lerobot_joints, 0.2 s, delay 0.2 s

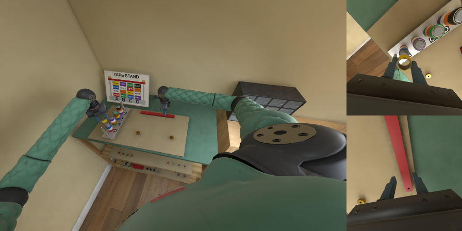R joints 42 49 -58 100 59 -88 -7, 730 -307 888, 0 0 -100, 77 -64 0, 43. L joints 47 29 -52 94 53 -103 48, 804 133 981, 0 0 -100, 0 -100 0, 37. Torso joints 863. Base. Camera 133 -41 1618, 56 -32 -77, -50 -87 0
{"right_j1.pos": 41.7, "right_j2.pos": 48.5, "right_j3.pos": -58.3, "right_j4.pos": 100.5, "right_j5.pos": 59.0, "right_j6.pos": -87.8, "right_j7.pos": -6.8, "right_grip.pos": 39, "left_j1.pos": 47.2, "left_j2.pos": 29.0, "left_j3.pos": -51.8, "left_j4.pos": 94.4, "left_j5.pos": 52.9, "left_j6.pos": -103.3, "left_j7.pos": 48.0, "left_grip.pos": 34, "t1.pos": 863.1, "forward.pos": 0.0, "left.pos": 0.0, "turn_left.pos": 0.0}

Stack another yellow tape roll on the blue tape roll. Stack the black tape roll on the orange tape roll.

{"right_j1.pos": 41.9, "right_j2.pos": 47.8, "right_j3.pos": -58.5, "right_j4.pos": 99.9, "right_j5.pos": 58.8, "right_j6.pos": -87.9, "right_j7.pos": -6.7, "right_grip.pos": 39, "left_j1.pos": 46.9, "left_j2.pos": 29.0, "left_j3.pos": -51.9, "left_j4.pos": 94.3, "left_j5.pos": 52.7, "left_j6.pos": -103.0, "left_j7.pos": 48.0, "left_grip.pos": 26, "t1.pos": 862.8, "forward.pos": 0.0, "left.pos": 0.0, "turn_left.pos": 0.0}
